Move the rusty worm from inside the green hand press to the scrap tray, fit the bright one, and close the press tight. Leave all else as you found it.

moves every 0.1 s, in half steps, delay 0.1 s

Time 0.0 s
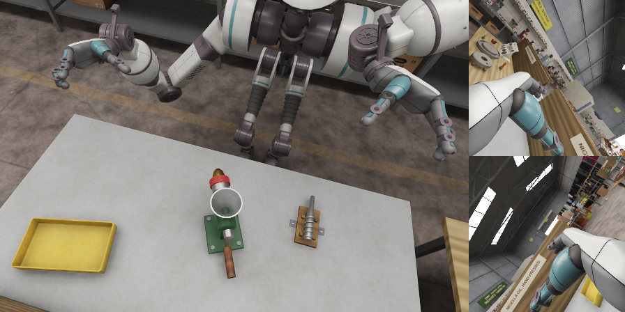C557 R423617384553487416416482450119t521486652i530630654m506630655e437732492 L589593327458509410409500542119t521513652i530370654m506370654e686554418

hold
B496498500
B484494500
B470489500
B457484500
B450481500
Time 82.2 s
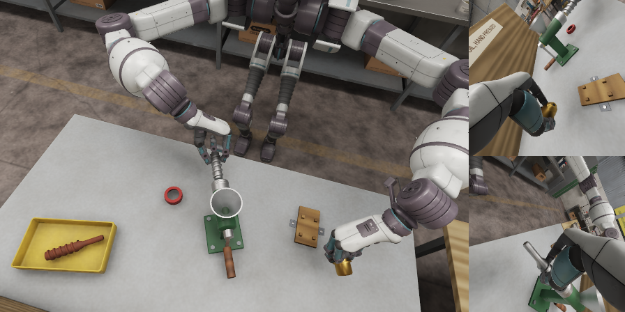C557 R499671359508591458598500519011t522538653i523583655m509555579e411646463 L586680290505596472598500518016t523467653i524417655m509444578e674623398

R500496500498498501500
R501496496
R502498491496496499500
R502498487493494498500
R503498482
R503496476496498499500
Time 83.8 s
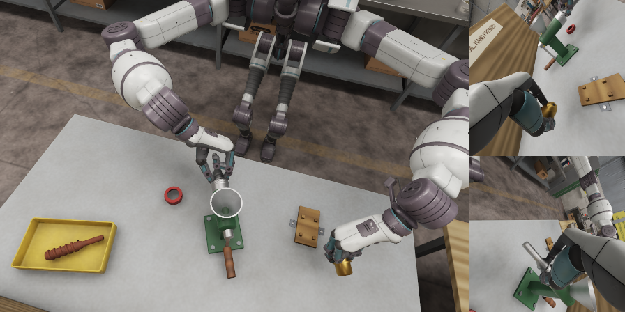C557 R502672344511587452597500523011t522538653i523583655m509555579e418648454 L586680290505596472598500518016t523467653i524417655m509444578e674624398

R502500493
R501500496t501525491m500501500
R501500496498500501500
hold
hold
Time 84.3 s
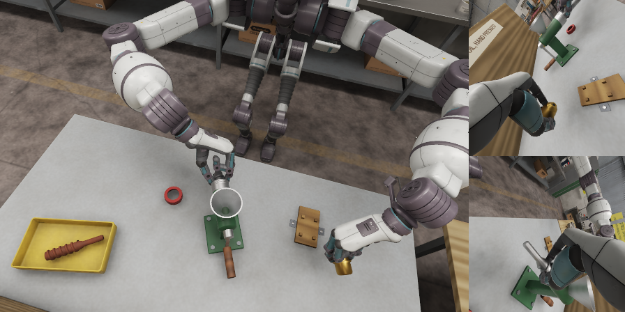C557 R502672342512586450597500522011t522538653i523583655m509556579e418649454 L586680290505596472598500518016t523467653i524417655m509444578e674624398

R500498500
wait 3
R501498502
Rt500524492i505473491
hold
R500496500
R500500500t500517495i502481495
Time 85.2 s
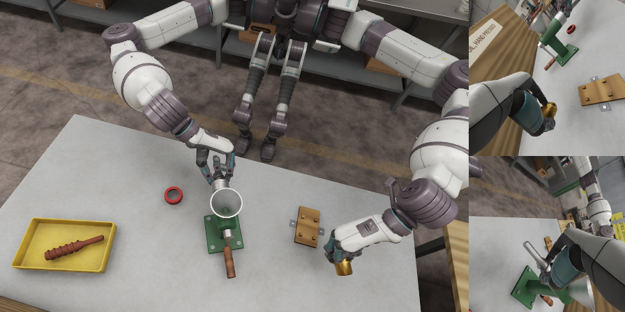C557 R502672342511585449598500522011t522538653i523583655m509556579e418649454 L586680290505596472598500518016t523467653i524417655m509444578e675624398

R501502498500500500500t500505499i500494499
R501502496t500499500i499500500
Ri500501500
Rt499499500
R499504498t499498500i500500499
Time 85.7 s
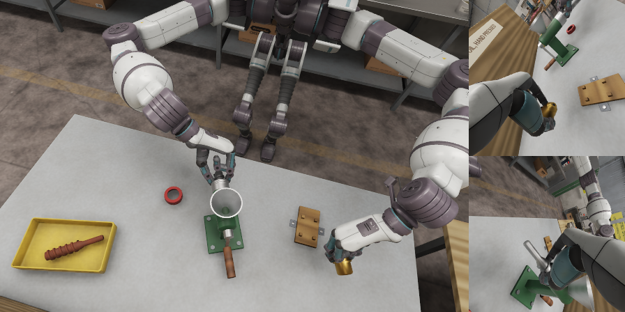C557 R503672342511585449598500522013t523537653i523585655m509556579e418649454 L586680290505596472598500518016t523467653i524417655m509444578e675624398

Rt499496500i500502499
Rt498489500i499506499m500499505
Rt497486500i498508500m500498509 Lt502474492i503523493
R497502505t497486500i499504500m500498509
R496500514i500499500m499500507
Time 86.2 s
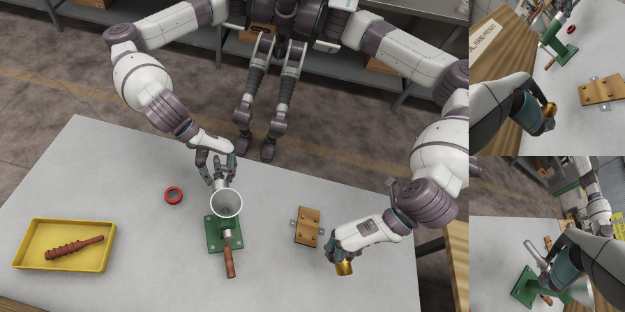C557 R503672342511585449598500522023t523529653i522591654m509555583e418649454 L586680290505596472598500518016t523467653i524417655m509444578e675624398

R493498527t499500500m499500505
R492498538t500504500m500500504
R491502547502500499500m500500503
R488504551504502499500e473500537
R488506551504502501500e472496540
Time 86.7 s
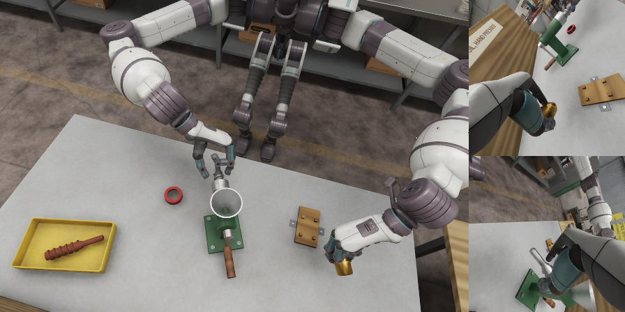C557 R501672350511586449598500522027t521525653i522590654m509554592e414650460 L586680290505596472598500518016t523467653i523417654m509444578e675624398

R490506549e475496537
R492506538
R495504525502500499500
R497502511
R501500502502500499500
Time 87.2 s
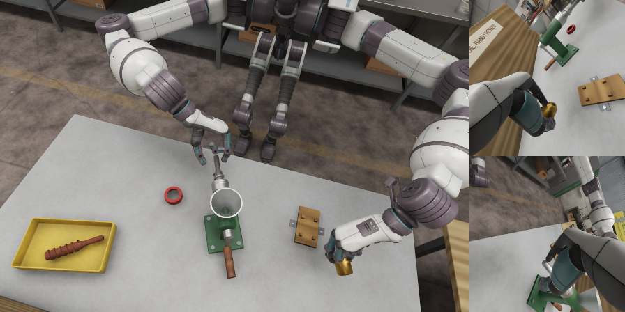C557 R498674361510587451598500520026t521526653i522590655m508554593e408650468 L586680290505596472598500518016t523467653i523417654m509444578e675624398

hold
hold
R502498501500502500500i500499500
R504496501502502501500t500504500i500496500
R504496501502502501500
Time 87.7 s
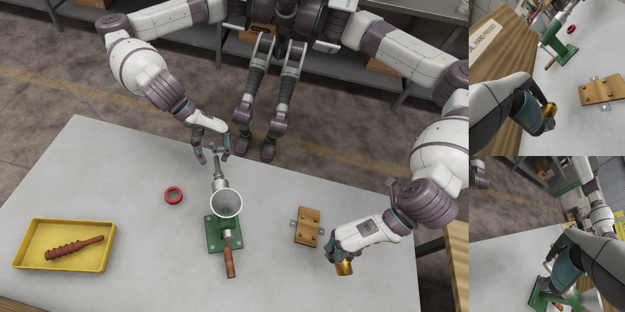C557 R498674361510587452598500520026t521526653i522590655m508554593e408650468 L586680290505596472598500518016t523467653i523417654m509444578e675624398

R504496499502502499500i500496500
R502498499502502499500t500503500i500496500
Rt500503500i500496500
Rt500503500i500496500
Rt500503500i500496500
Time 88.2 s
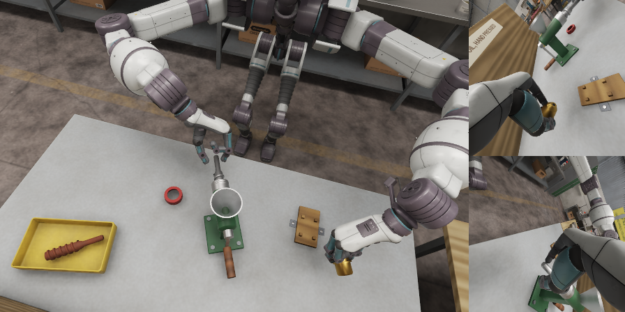C557 R499673361509588453598500518018t521530653i523584655m508554593e409649467 L586680290505596472598500518016t523467653i523417654m509444578e675624398

Rt500503500i501496500
Rt500503500i501496500
Rt500504500i501496500
Ri500496500
Rt500504500i500496500
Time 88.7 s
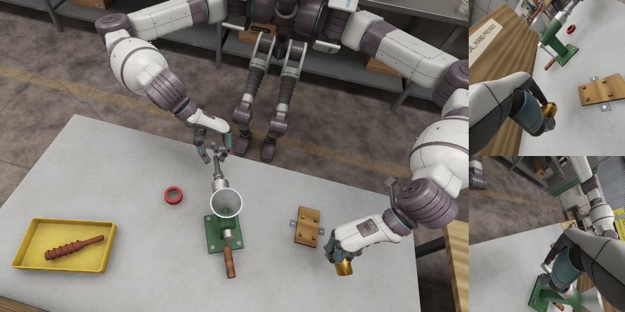C557 R499673361509588453598500518011t522535653i524579655m508554593e409649467 L586680290505596472598500518016t523467653i523417654m509444578e675624398

Rt500504500i500496500
Rt500504500i501496500
Rt500504500i501496500
Rt499504500i500496500
Rt500503499i500496499
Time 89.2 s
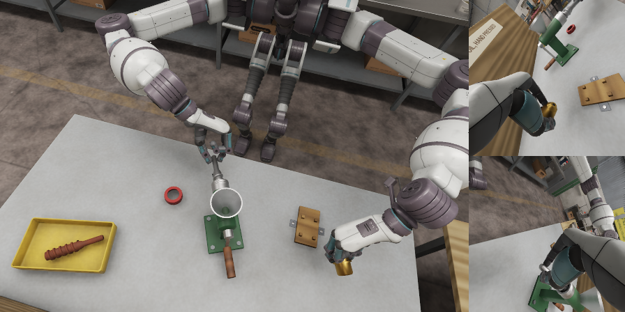C557 R499673361509588453598500518004t522540653i524573655m508554593e409649467 L586680290505596472598500518016t523467653i523417655m509444578e675624398

R500498500t501513496i502487495m500500497
R499496498t502523491i504477490m500499496
R500494494502498501500t503527490i505475489
R500492485507498502500m500500496
R502490479509498502500m500500496
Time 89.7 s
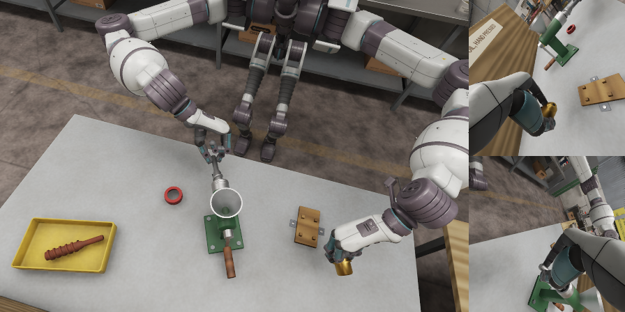C557 R499673360509588454598500519000t522542653i524571654m508554589e409649466 L586680290505596472598500518016t523467653i523417655m509444578e675624398

R504492472507498502500i502475489m500500496
R506496465m500500496
R506500458e522490468
R505506455m500500496
R506510450i487478490m500500496
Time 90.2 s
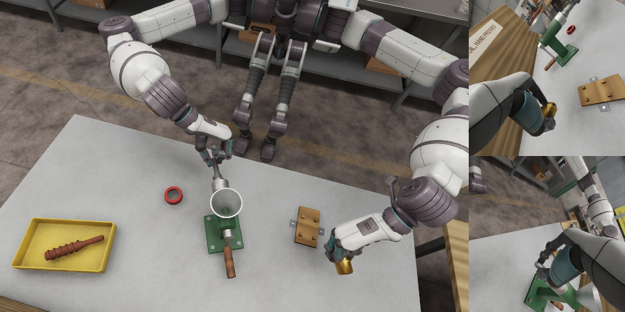C557 R500670353508591458598500520000t532543652i542570655m508554583e415646459 L586680291505596472598500518016t523467653i523417655m509444578e674624398

R505512453
R504512463t496524491i491475489m500501498
R501506477500498500500i503471488m500502499
R500504485
R500506487t503523492i505471488
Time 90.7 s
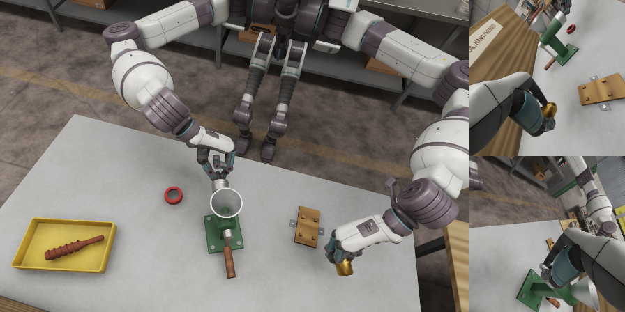C557 R502671344509591459598499521000t521545652i524572655m508555579e420646452 L586680290505596472598500518016t523467653i523417654m509444578e675624398

R499506490
R498506492
hold
R496508495
hold
Rt500523491i502472487
R499502498500500500500
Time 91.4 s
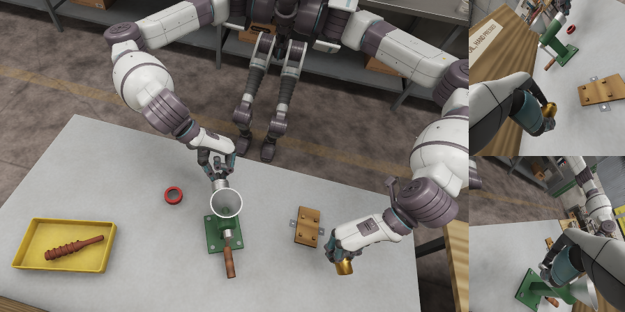C557 R503670343509591459598499520000t523544652i527572655m508556579e421646450 L586680290505596472598500518016t523467653i523417654m509444578e675624398

hold
hold
Rt500523491i505471487
Rt500520493i505475490
R498504494t500508498i502489497
R496508495t499500500i497500500
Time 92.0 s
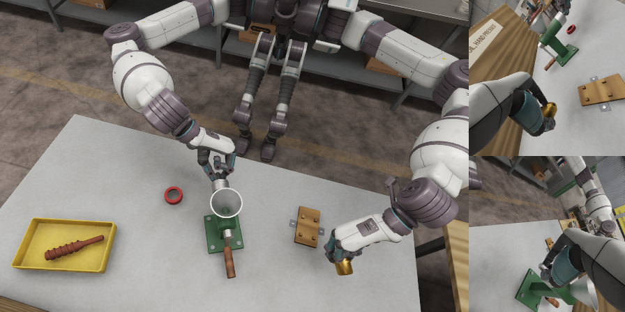C557 R503670343509591459598499520000t521544652i526572655m508556579e421646450 L586680290505596472598500518016t523467653i523417654m509444578e675624398

Rt497499500i493500499 L493496506
Ri497500499 L484496515
Rt499498500i499500499 L471496529t501475492
Rt500497500i499501499 L457494546498500499500
R498498501t499493500i498505499m500500502 L445488562e512476513
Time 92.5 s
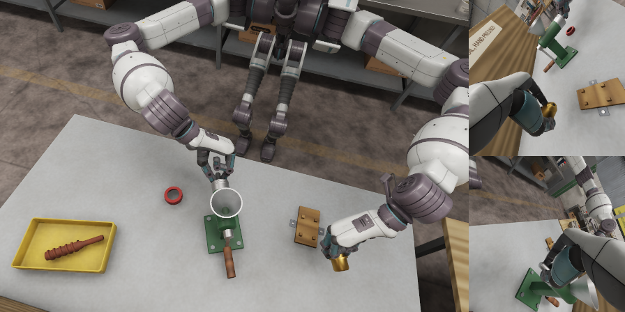C557 R502671343509591459598499520003t522542652i525575655m508556579e421647450 L583680294505596472598500518016t523467653i523417654m509444578e675623398

R497490505t499487500i497510499m500498505 L436486573498502501500e507472510
R495480512t499483500i497513499m500496507 L431486577496502501500e505472509
R493472519500502500500t500486500i498512500m500499508 L431488577
R488466522504508499500t500489501i499510501m500500505 L433486576498500501500
R478470523507516496500t500491501i499509501m500502507 L433488576498500499500e490472501
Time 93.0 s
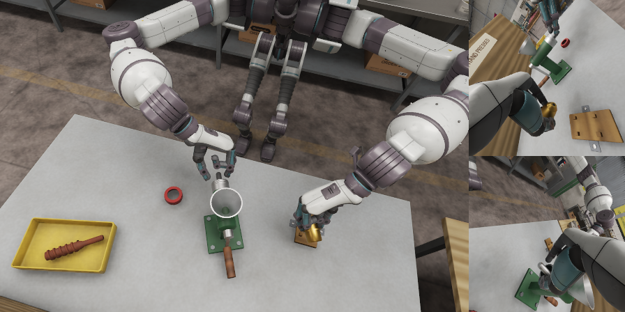C557 R501667345509591459598499520024t521526652i522589654m509553586e420645452 L566677312506595469598500518016t523467653i523417654m509444578e677617401

R468478518510526491500t500490500i499510500 L433490576e485472498
R458488514516532489500t500492500i500509500 L431490577498502501500e480472496
R455498509517538489500 L430490575498502501500e477472494
R454504505517542489500 L432490572496500499500e471470492
R455514503516542489500 L432492574e466472489
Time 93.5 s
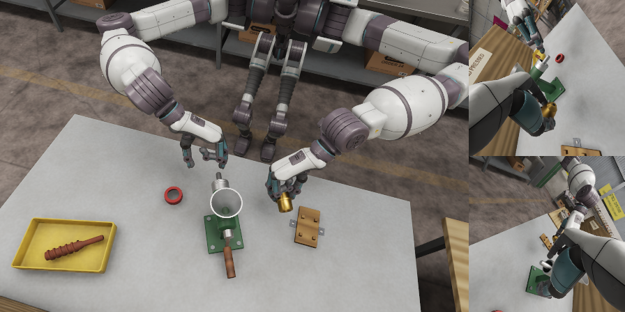C557 R494662349506594466600492498044t521514653i521602655m509554593e414642460 L549675331506594467598500517016t523467653i523417654m509444578e672609400

R454518501516542491500 L430490575498502501500e462486484
R456524499517542493500 L429490571498502501500e460502478
R458530494515542494500 L429494569496500499500
R459536489515544495500 L426494566496500499500
R461540487516544497500e491492517 L423492565496502499500
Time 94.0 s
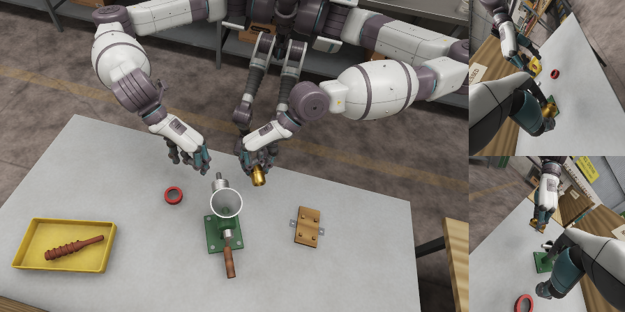C557 R481667350504598480590488458046t521512653i521603655m509555593e408642468 L531673350507593464599500517016t523467653i523417654m509444578e662606395

R462546484514544498500e494490508 L421494557496502499500
R463552482515544500500e497496505 L418496547494502500500e417478481
R465552481513540500500 L422500532494502500500e420482482
R472546481511534501500 L429498513494500500500e425488485
R481536487507524502500 L449502496e449498488
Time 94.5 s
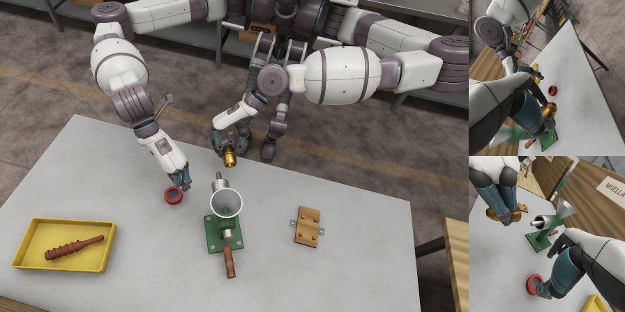C557 R470681346501600496562496422046t521512653i521603655m509555593e407641470 L507672365507591459599499516016t523467653i523417654m509444578e642600390

R489522491503514503500 L468498484498502501500
R494508495501508502500 L489496483498502501500
L499498488
hold
hold
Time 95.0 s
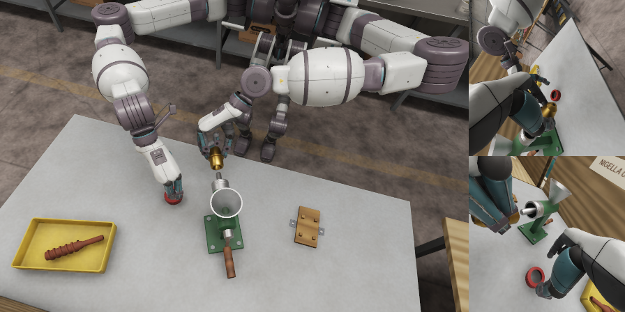C557 R467687344500600500551500414046t521512653i521603655m509555593e408641469 L499673363508590457599499516016t523467653i523417655m509444578e633601388

R500500500 L502496499
hold
hold
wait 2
R502500499
hold
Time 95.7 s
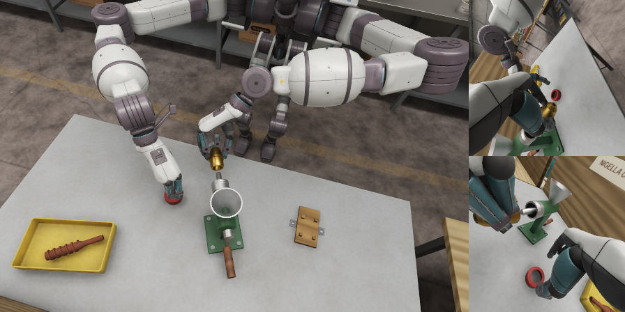C557 R467687344500600500551500414046t521512653i521603655m509555593e408641469 L499673362507590457599499516016t523467653i523417655m509444578e634601388

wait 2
Ri500501500
Rt500495501i501507501m500500510
Rt500487501i504516501m498510534 Lt500475493
Rt500479499i506521499m497542555
Rt501479498i507518498m497572550
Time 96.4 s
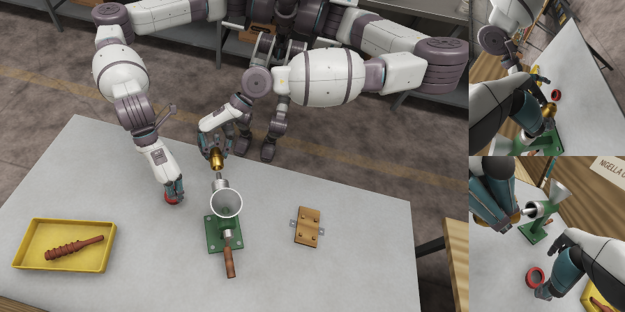C557 R467687343500600500551500414062t521504654i524615656m508557615e408641469 L499673362507590457599499516016t523467653i523417655m509444578e634601388

Ri505511498m499566527
Ri503505499m501532506
Rm501513499
hold
R500500500t500502501i500497501m500498500 L500498500
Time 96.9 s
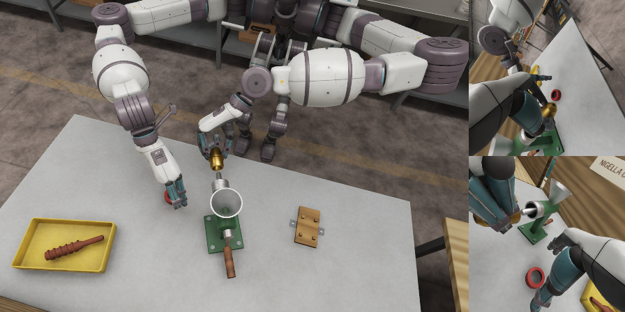C557 R467687343500600500551500414119t522486652i530629654m506625655e408641469 L500673362507590457599499516016t522467653i523417654m509444578e634601388

Rt500506501i500494501m500491500 L499498498
R500504500t500509501i500491501m500488500 L500496494
R500506500t500511501i500490500m500489500 L502496487498500501500
R500508500t499511501i500490500m500495500 L503496480
R500510500i500496500m500496500 L506496477498500499500
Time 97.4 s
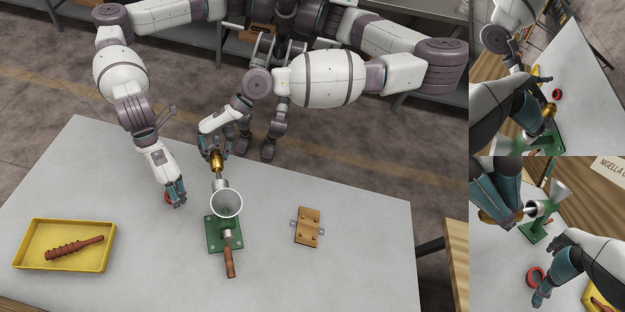C557 R467688343500600500551500414101t522496653i530618655m506615655e408642469 L500673360507590457599500516016t522467653i523417654m509444578e634601388

R501510502i500497500 L505496475
R501510502t500499498i500501500m500499500 L504496472e502498501
R500512500t500499500i500494500m500497500 L504496472e504500501
R500512500t500498500i500501500m499500500 L507496473e504500501
R500510500t500501500i500499500 L506498471e504504499
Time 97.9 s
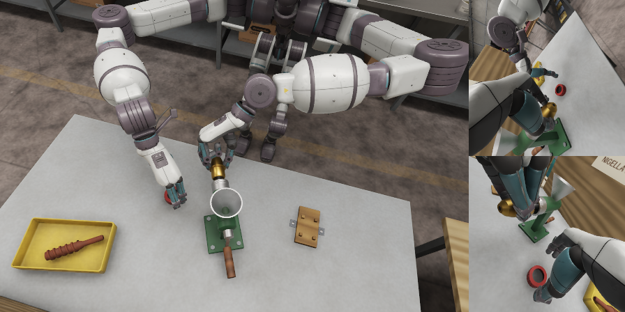C557 R467691343500600500551500414092t521501654i530614655m506613655e408643469 L501673353508589456599499516016t522467653i523417655m509444578e635602388

R501510502t501509500i500497500m500498500 L506498471e502502499
R501508502t501521500i500488500m500493499 L505498474
R500506500t500497500i500501500m500501500 L505498475
Rt500495499i500503499m500502500 L504500478
Rt499489499i500507499m500505500 L503498482
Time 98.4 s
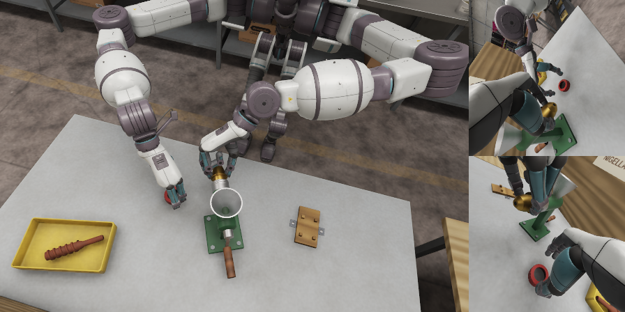C557 R467693343500600500551500414079t522510654i530608655m505610654e408644469 L502673345508590456599499516016t523467653i523417655m509444578e635603387

L503496489
Ri500502500m500501500 L502496493
L503498495
hold
L500496500
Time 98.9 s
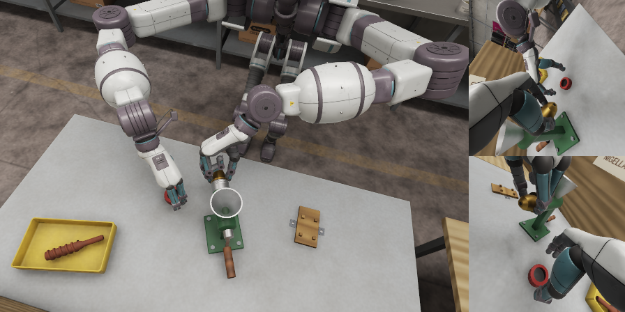C557 R467693343500600500551500414090t521503653i530613654m505613654e408644469 L503673343508589456599499516016t523467653i523417655m509444578e636604387

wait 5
L501496504
hold
hold
hold
hold
L501496502
L500494500
L501494498
L501496496
L503496495
L503496495
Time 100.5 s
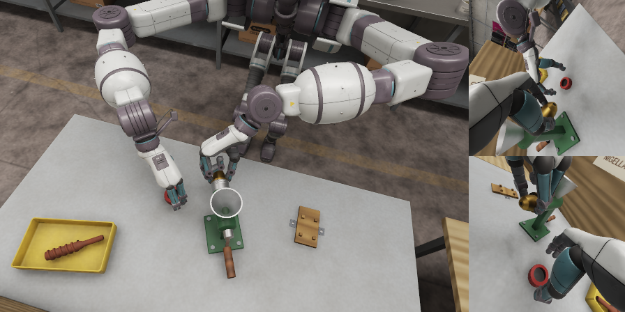C557 R467693343500600500551500414090t521503653i530613654m505613654e408644469 L503673342508589456599499516016t523467653i523417655m509444578e635604387

L500498500
L500496500
hold
hold
Lt498475492
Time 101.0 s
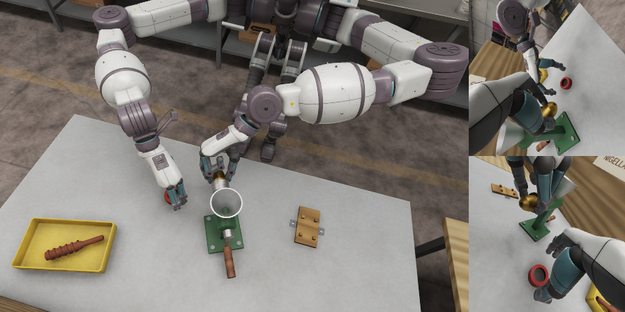C557 R467693343500600500551500414090t521503653i530613654m505613654e408644469 L503673342508589456599499516016t524467653i523417655m509444578e635604387

hold
Rt500501500i500498500m500499500 L502498499t498477493i503522493
R500506500t500504500i500495500m500496500 Lt499490498i501510498
R500514500t500505500i500494500m500495500 L502496499500502500500t501500500i501500500
R498528499t500505500i500494500m500495500 Lt500501500i500499500
R498540499t500504500i500494500m500495500 L499498498500500500500
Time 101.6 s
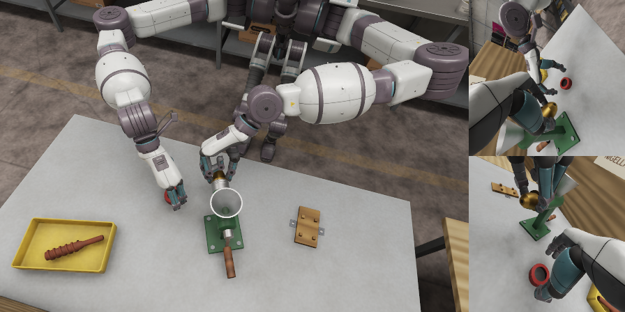C557 R467695343500600500551500414082t521506653i530608654m506609654e408645469 L503673342508589456599499515018t524468654i523415655m509444578e636604387

R498544499t500504500i500494500m500495500 L500498500500498500500t499501500i499500500
R498540501t500504500i500494500m500495500 L501496502t499502500i500499500
R500528500t500504500i500494500m500495500 L499490504t498507500i499495500m500501502
R500518500t500504500i500495500m500495500 L498484509t498511499i499490499m500501507
R500508500t500504500i500495500m500495500 L498474513t498511499i499488499
